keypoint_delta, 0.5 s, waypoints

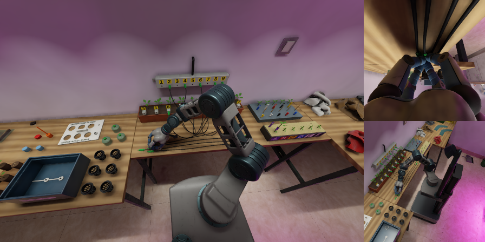R -195 694 382, -61 78 -15, -37 -45 -81, 0, tips 0 -8 159, 18 0 161, 0 9 159, -13 0 161. Base. Head -8 50. Camera 724, 0 76 64, 100 0 0

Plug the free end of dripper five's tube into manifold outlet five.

R498507499501502499501502499t500526482i458500470m500461470r542500469 B500500500
